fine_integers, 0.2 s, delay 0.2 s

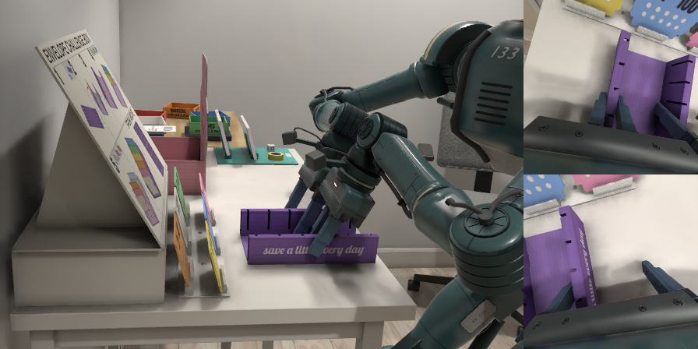R 407 -96 18, 43 -1 -90, 0 -100 1, 107. L 405 70 34, 43 -9 -90, 0 -99 11, 17. Base. Camera 630 999 414, -13 -95 -27, -99 13 4
40698,-9598,1786,30577,46,6923,10683,40539,6965,3369,29646,394,6696,1683,0,0,0

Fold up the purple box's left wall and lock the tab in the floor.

40710,-9595,466,30262,163,6540,10846,40605,6593,2447,30854,-148,6692,1062,1,-22,-5
